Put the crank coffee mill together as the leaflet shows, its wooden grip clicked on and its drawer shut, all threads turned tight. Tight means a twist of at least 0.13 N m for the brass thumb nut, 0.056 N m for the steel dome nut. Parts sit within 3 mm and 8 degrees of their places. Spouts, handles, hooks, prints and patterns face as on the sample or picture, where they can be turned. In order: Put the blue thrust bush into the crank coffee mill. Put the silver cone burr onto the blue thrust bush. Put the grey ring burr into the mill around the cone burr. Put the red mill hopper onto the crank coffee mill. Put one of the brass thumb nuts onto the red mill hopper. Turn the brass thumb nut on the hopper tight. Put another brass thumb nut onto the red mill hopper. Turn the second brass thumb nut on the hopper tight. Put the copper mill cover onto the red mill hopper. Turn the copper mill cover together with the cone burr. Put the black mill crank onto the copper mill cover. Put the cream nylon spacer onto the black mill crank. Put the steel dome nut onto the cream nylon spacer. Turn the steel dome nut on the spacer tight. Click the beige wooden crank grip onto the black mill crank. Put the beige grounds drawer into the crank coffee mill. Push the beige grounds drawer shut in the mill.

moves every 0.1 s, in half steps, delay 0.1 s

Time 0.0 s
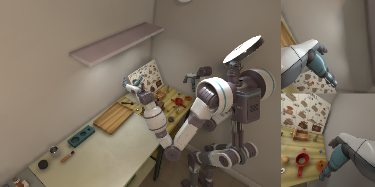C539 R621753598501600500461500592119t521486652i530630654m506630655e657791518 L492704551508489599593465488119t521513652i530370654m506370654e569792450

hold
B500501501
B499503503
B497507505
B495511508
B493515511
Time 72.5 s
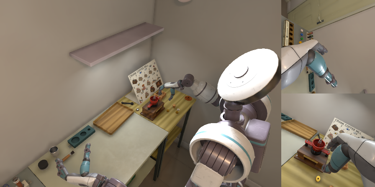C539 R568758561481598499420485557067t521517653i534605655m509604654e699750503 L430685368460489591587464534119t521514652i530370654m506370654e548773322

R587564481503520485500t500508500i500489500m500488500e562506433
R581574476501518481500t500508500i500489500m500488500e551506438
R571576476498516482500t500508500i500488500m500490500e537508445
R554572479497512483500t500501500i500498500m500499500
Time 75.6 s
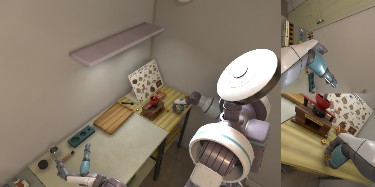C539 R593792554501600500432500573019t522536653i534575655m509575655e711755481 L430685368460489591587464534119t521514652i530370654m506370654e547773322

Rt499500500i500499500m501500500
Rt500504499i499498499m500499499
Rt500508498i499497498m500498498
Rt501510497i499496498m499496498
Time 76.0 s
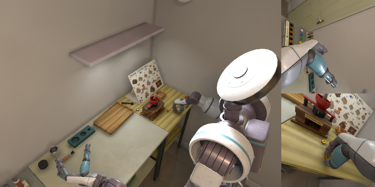C539 R593792554501600500432500573017t522537653i534574655m509574654e711755481 L430685368460489591587464534119t521514652i530370654m506370654e547773322

Rt501509498
Rt501509498i499495499m500496499
hold
hold
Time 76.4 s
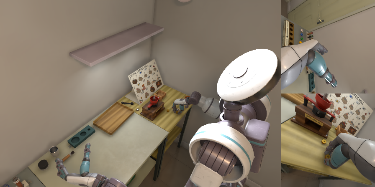C539 R593792554501600500432500573015t522538653i534574655m509574654e711755481 L430685368460489591587464534119t521514652i530370654m506370654e547773322

Rt500508498
hold
R500492500502500501500
R500482500503498502500
R496474495508496506500
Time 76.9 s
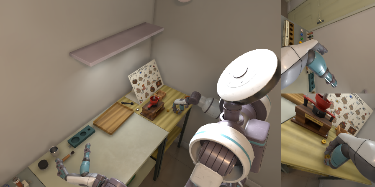C539 R593791554500600501432499573016t522538653i534574655m509574654e712754481 L430685368460489591587464534119t521514652i530370654m506370654e547773322

R488470489513496509500
R473460479521494515500
R458448470526490518500
R443440462526488518500
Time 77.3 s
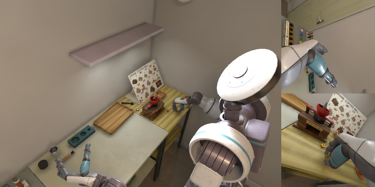C539 R590785552494599510430489570015t522538653i534574655m509574654e713755477 L430685368460489591587464534119t521514652i530370654m506370654e547773322

R432434461524490517500
R424434466520490514500
R419434469516490509500
R415436474511488505500
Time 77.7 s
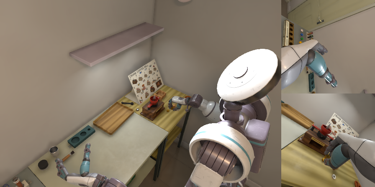C539 R575771545481594527427468560015t522538653i534574655m509574654e705762474 L430685368460489591587464534119t521514652i530370654m506370654e547773322

R413438478506488502500
R408442484498488496500
R405446489494490491500
R404456498488490486500e364508578
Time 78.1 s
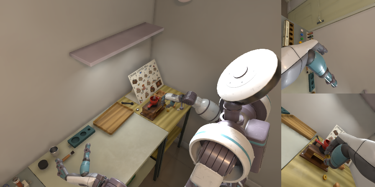C539 R556758541479594528422467553015t522538653i534574655m509574654e685765489 L430684368460489591587464534119t521514652i530370654m506370654e547773322

R406468502483488483500e357504568
R408482506478488482500e362492567
R414500510476488478500e374484563
R430514512477490481500e398482548
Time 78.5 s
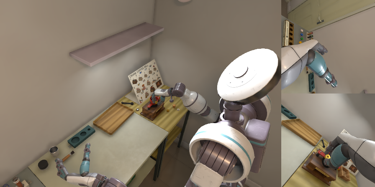C539 R537753541490598514415484550015t522538653i534574655m509574654e657764503 L430685368460489591587464534119t521514652i530370654m506370654e548773322

R449522510482492484500
R468526507485496490500
R479518505492498494500
R492510501495498497500
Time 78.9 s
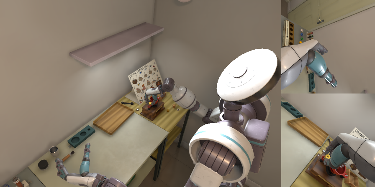C539 R528758543500600501412499547015t522538653i534574655m509574654e646761507 L430685368460489591587464534119t521514652i530370654m506370654e547773322

R497504500
hold
hold
hold
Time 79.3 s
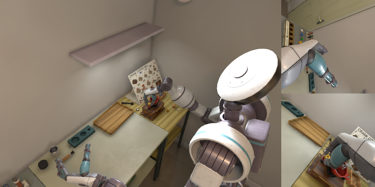C539 R527759543501600500411501547015t522538653i534574655m509574654e645761507 L430685368460489591587464534119t521514652i530370654m506370654e547773322

R500502500500502503500t499508498m500496498
R500506503502502504500
R500510503502502504500
R500508503502502504500
hold
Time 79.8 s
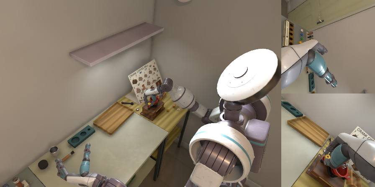C539 R527760543499600501412499547015t522538653i534574655m509574654e647762506 L430685368460489591587464534119t521514652i530370654m506370654e547773322

hold
hold
R500502500
R500506500
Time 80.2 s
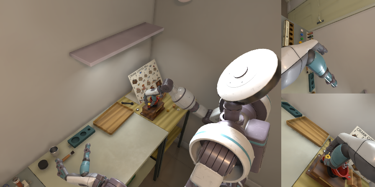C539 R527760543498600502412497548015t522538653i534574655m509574654e647762505 L430685368460489591587464534119t521514652i530370654m506370654e547773322

R500510500
R500512500
R500512500
R499512502
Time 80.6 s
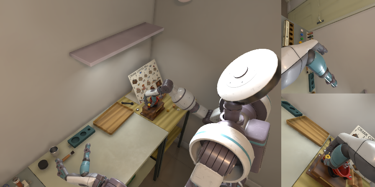C539 R527763543498600501412498548015t522538653i534574655m509574654e648763505 L430685368460489591587464534119t521514652i530370654m506370654e547773322

R499508502
R500500500
hold
hold
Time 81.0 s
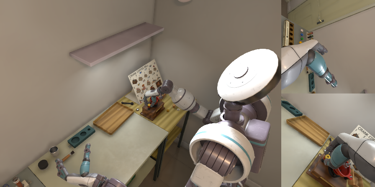C539 R527763543498600502412497548015t521538653i534574655m509573654e648763504 L430685368460489591587464534119t521514652i530370654m506370654e548773322

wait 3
R499500502t500504499i500498499m500498499
Rt500501500i500499500m500499500
Rt500499500i500501500m500501500
hold
Rt500499500i500501500m500502500
Ri500502500m500502500
Rt500496500i500505500m500505500
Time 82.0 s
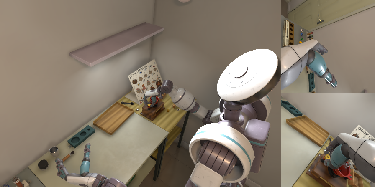C539 R527763543498600502412497548019t521536653i534575655m509575654e648763505 L430685368460489591587464534119t521514652i530370654m506370654e547773322

Rt500492500i500510500m500509500
Rt500493500i500508500
Rt500497500
Rt500501500
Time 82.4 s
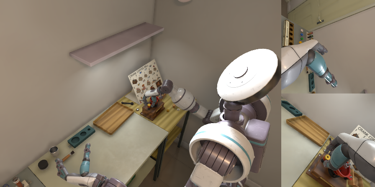C539 R527763543498600502412497548035t521529653i534584655m509584654e648763505 L430685368460489591587464534119t521514652i530370654m506370654e547773322

Rt500502500
R495500504
R483500510498498496500t500501500
R474502509
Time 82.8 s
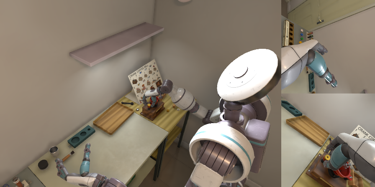C539 R526763544499600501412498548034t521530653i534585655m509584654e646762505 L430685368460489591587464534119t521514652i530370654m506370654e547773322

R472502495
R473502483t501505500
R472502488500500500500t502509499
R473502500t501511499
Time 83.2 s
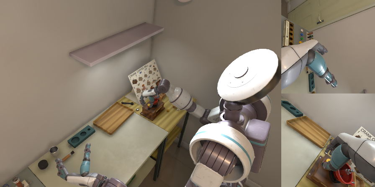C539 R521763542500600500412500547039t522525654i534585655m509584654e641762506 L431685368460489591587464534119t521514652i530370654m506370654e547773322

R478500514t500510499
R487500522t498509499
R498500530t497506499
R509502536t495503499
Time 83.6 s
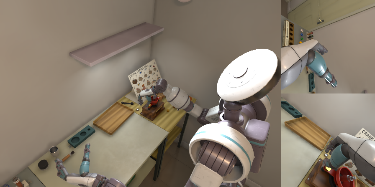C539 R517763545500600500412500547027t526537653i534585655m509584654e638761507 L430685368460489591587464534119t521514652i530370654m506370654e547773322

R519502535t494499499
R526502526t494495500
R530502514t495492501
R527500500t497491501
